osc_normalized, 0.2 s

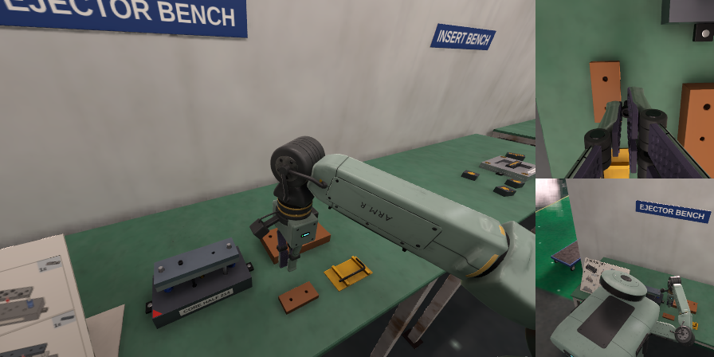R 520 -154 113, 1 0 -100, 99 14 1, 4. Base. Camera 243 -24 496, 84 -24 -49, -27 -96 0

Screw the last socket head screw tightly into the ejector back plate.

[0.095, 0.199, 0.157, -0.004, -0.001, 0.628, 1.00, 0.000, 0.000, 0.000]
